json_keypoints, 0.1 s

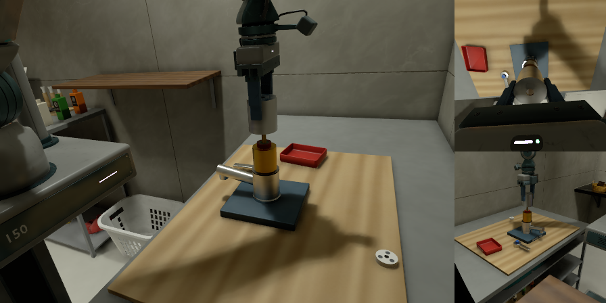R 486 275 233, 0 0 -100, 3 -100 0, 58. Base. Camera 681 -249 392, -43 81 -40, 90 43 -10
{"arm": {"points": [486.8, 273.9, 352.5, 485.3, 313.2, 232.7, 487.2, 235.8, 232.3]}, "base": [0.0, 0.0, 0.000]}

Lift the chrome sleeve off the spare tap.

{"arm": {"points": [483.0, 265.4, 372.4, 481.7, 300.7, 252.6, 483.4, 231.2, 252.2]}, "base": [0.1, 0.0, 0.000]}
